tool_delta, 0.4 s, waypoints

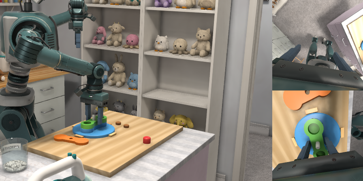R -158 518 1550, -1 100 0, -86 -1 50, 48. L -297 269 2047, 0 100 0, 19 0 -98, 110. Base. Camera 585, 1 24 97, 100 -3 0

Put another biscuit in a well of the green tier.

R492499450500500503500 B500500500
